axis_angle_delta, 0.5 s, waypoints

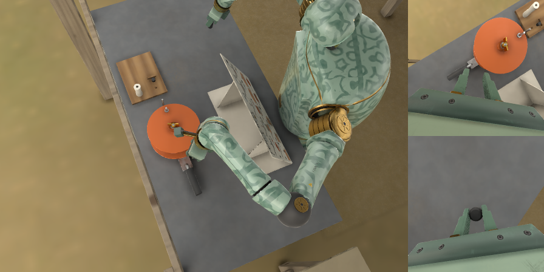R 457 -354 88, 32 -14 -94, -40 -91 0, 26. L 507 283 222, 32 -12 -94, -34 -94 0, 32. Base. Camera 478 647 1276, -1 -36 -93, -100 -3 2

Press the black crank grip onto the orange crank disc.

right position: 7.0 8.0 8.3; rotation: 0.38 0.86 -0.35 0.1; gripper: 0.0
left position: 0.0 0.0 0.0
base: 0.0 0.0 0.0
